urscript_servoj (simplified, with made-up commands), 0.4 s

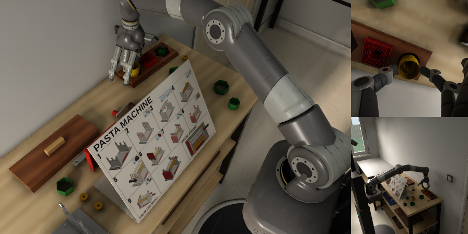R joints 23 62 13 49 -35 85 -135, 767 -208 68, 0 4 -100, -14 99 4, 49, tips 0 -38 176, 30 115 164, 0 34 178, -30 120 162. Torso joints 753. Base. Camera 199 518 915, 27 -55 -79, -86 -50 5
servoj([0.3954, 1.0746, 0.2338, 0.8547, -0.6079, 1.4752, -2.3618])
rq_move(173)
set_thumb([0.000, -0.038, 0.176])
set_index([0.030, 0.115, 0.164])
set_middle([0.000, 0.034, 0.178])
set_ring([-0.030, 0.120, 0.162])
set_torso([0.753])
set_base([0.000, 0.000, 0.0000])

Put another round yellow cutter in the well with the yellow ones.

servoj([0.4003, 1.0888, 0.2366, 0.8727, -0.5987, 1.4346, -2.3453])
rq_move(197)
set_thumb([0.000, -0.036, 0.175])
set_middle([0.000, 0.031, 0.177])
set_ring([-0.030, 0.120, 0.161])
set_base([0.000, 0.000, -0.0006])
